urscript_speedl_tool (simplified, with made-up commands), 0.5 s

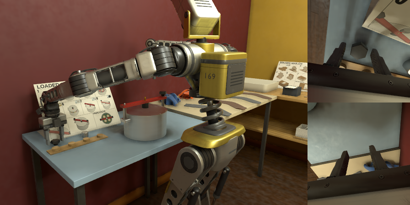R -16 211 1517, 0 100 0, -69 0 72, 48. L -465 446 1037, 0 100 0, 65 0 76, 58. Base. Camera 469, 0 24 97, 100 0 0

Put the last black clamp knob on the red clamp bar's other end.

right: speedl(in_tool([0.000, 0.000, 0.000, 0.00, 0.00, 0.00]), a=5)
right: rq_move(144)
left: speedl(in_tool([0.000, 0.000, 0.010, 0.00, 0.00, 0.00]), a=5)
left: rq_move(213)
set_base([0.000, 0.000, 0.000])
